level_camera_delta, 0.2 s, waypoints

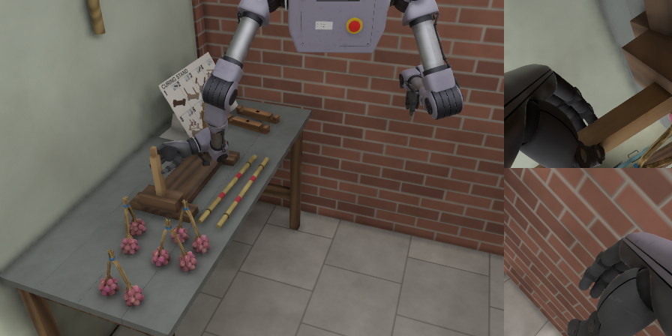R 605 920 1740, 0 100 0, 12 0 99, 34, tips 15 22 124, 23 71 125, 5 71 125, -13 71 122, -33 72 109. L -357 953 1402, -42 12 -90, 90 -7 -43, 20, tips 14 -29 124, 22 -65 126, 5 -64 125, -12 -63 122, -31 -60 109. Base. Camera 1121, -2 56 83, 100 3 0

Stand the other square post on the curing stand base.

R500500500500500500499t500500500i500500500r500500500l500500500 L500507500500500500485t502473490i499517494m500507497r500505498l500500500 B500500500
